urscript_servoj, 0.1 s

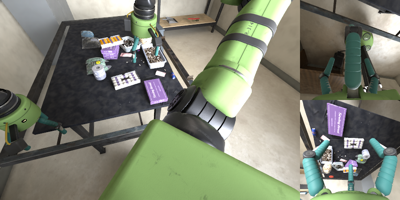R joints 23 119 -13 115 115 -82 14, 348 -440 293, 13 -4 -99, -2 100 -4, 102. L joints 93 9 -83 88 93 -98 79, 454 -31 200, 0 0 -100, 0 -100 0, 102. Torso joints 653. Camera 88 -64 575, 31 -53 -79, -86 -51 0
servoj([0.3951, 2.0723, -0.2343, 2.0000, 2.0025, -1.4367, 0.2451]) # right
rq_move(0) # right
servoj([1.6211, 0.1628, -1.4461, 1.5309, 1.6154, -1.7051, 1.3768]) # left
rq_move(0) # left
set_torso([0.653])

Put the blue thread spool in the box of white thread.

servoj([0.3050, 1.9290, -0.0892, 1.7824, 1.8515, -1.4486, 0.1954]) # right
servoj([1.6218, 0.1617, -1.4458, 1.5295, 1.6166, -1.7062, 1.3769]) # left
